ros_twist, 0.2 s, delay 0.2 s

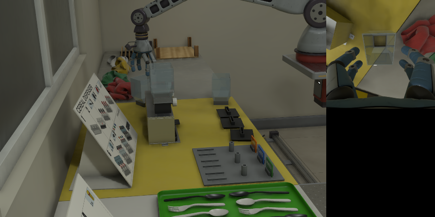R 948 -240 170, 0 0 -100, 57 -82 0, 96, tips 18 -56 147, 18 56 147, -18 56 147, -18 -56 147. Base. Camera 976 1718 649, -5 -94 -33, -100 7 -4

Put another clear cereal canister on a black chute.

twist: {linear: {x: -0.002, y: 0.004, z: -0.085}, angular: {x: 0.00, y: 0.00, z: 0.00}}
gripper: {position: 0.096}
thumb: {thumb_x: 0.000, thumb_y: 0.000, thumb_z: 0.000}
index: {index_x: 0.000, index_y: 0.000, index_z: 0.000}
middle: {middle_x: 0.000, middle_y: 0.000, middle_z: 0.000}
ring: {ring_x: 0.000, ring_y: 0.000, ring_z: 0.000}
cmd_vel: {linear: {x: 0.000, y: 0.000}, angular: {z: 0.00}}
